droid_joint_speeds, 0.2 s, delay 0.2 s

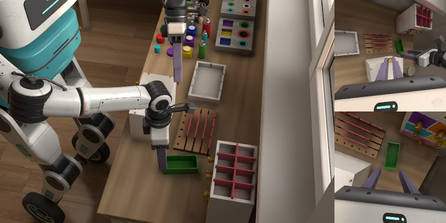R joints 94 22 -113 74 -81 68 23, 553 -124 71, 5 3 -100, 46 -89 0, 66. L joints 91 46 -91 108 -90 57 84, 506 75 195, 27 -46 -84, 30 -79 53, 15. Torso joints 346. Base. Camera 871 -745 1090, -28 58 -76, 90 44 0

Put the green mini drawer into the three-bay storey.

[-0.11, -0.04, -0.03, -0.07, -0.05, -0.08, 0.00, 0.49, 0.00, 0.00, 0.00, 0.00, 0.00, 0.00, 0.00, 1.00, 0.000, 0.000, 0.000, 0.00]
